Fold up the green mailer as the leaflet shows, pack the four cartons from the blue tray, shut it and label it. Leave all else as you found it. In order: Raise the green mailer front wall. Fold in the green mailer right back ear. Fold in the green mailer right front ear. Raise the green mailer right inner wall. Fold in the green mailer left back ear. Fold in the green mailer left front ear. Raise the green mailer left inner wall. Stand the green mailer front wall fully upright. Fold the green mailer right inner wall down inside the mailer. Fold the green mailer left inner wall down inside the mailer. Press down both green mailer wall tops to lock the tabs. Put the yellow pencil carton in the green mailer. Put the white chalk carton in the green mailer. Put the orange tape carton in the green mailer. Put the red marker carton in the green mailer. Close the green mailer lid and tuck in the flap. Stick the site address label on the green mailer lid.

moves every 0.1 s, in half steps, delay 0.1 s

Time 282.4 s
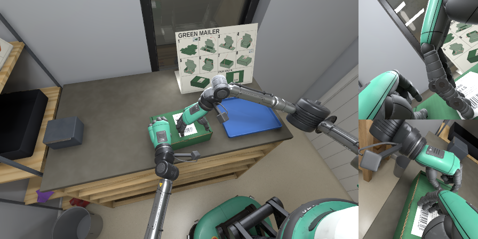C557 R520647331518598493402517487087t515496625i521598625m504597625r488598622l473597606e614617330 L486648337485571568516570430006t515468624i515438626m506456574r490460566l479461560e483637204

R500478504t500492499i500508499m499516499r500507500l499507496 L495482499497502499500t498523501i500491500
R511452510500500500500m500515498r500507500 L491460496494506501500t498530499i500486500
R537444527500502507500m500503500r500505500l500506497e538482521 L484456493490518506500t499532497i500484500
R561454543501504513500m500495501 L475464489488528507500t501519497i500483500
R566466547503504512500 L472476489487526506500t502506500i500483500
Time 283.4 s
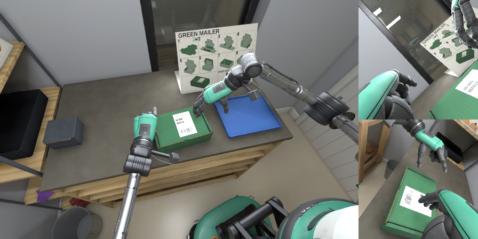C557 R537632344505600494401505491096t515488623i521606624m504607625r487607622l472604602e633616336 L476637334497580560493560420068t515510623i515397624m506456574r490460566l479461560e473609202

R548480534501502509500 L480486494490518503500t500501500
R561476543502502511500 L473482490489524504500
R567470549503502512500e566498497 L469480488487530506500e497500523
R546480533502502511500 L466478486485532507500
R517492513 L464476487485532507500
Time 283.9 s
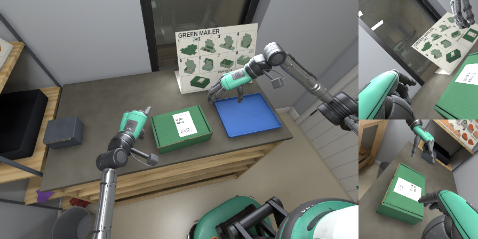C557 R553625356494600497400494493096t515488623i521606624m504607625r487607622l472604602e650616336 L468633331506586550472550418071t515512623i515395624m506456574r490460566l479461560e472608207

L459480487485532507500
R497500499 L461480489485532507500
L462480488484530508500
L467480487485528507500
L480486491490518503500
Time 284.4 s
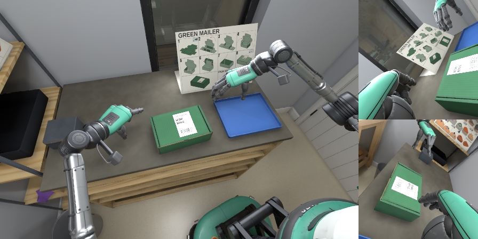C557 R553625356493600497400493493096t515488623i521606624m504607625r487607622l472604602e650616336 L458627327513593536446537424071t515512623i515395624m506456574r490460566l479461560e472608222

hold
hold
L500500500498500501500
L500500500
hold
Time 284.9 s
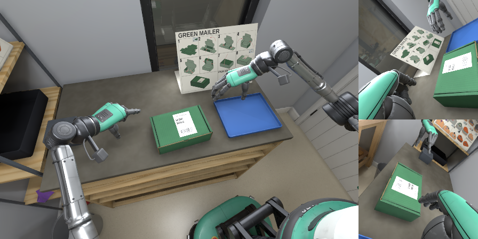C557 R553625356493600497400493493096t515488623i521606624m504607625r487607622l472604602e650616336 L457626326514594532442534426071t515512623i515395624m506456574r490460566l479461560e472607225

hold
hold
hold
hold
hold
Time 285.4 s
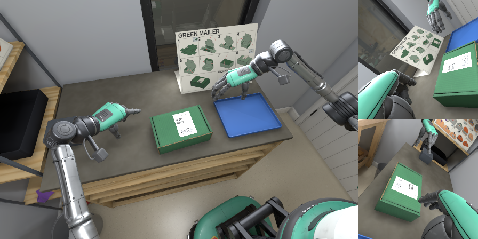C557 R553625356493600497400493493096t515488623i521606624m504607625r487607622l472604602e650616336 L457626326514594531442534426071t515512623i515395624m506456574r490460566l479461560e472607224

hold
hold
hold
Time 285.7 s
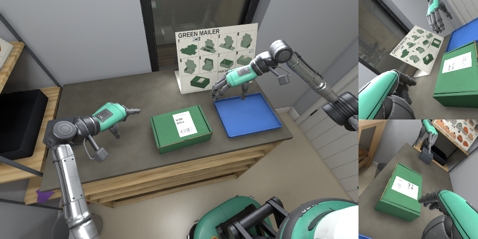C557 R553625356493600497400493493096t515488623i521606624m504607625r487607622l472604602e650616336 L457626326514594531442534426071t515512623i515395624m506456574r490460566l479461560e472607224

hold
hold
hold
hold
hold
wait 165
done
